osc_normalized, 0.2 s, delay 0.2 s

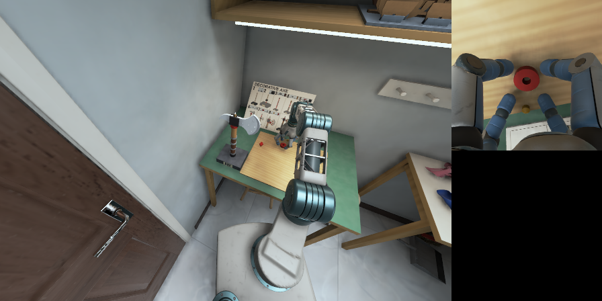R 697 -227 39, 0 0 -100, 100 7 0, 56, tips 0 -37 158, 38 0 157, 0 37 157, -37 0 157. Base. Camera 17 163 773, 64 0 -77, 0 -100 0

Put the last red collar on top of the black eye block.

[0.002, -0.003, -0.010, 0.002, 0.005, 0.000, 0.30, 0.000, 0.000, 0.000, 0.000, 0.000, 0.000, 0.000, 0.000, 0.000, 0.000, 0.000, 0.000, 0.000, 0.000, 0.000]
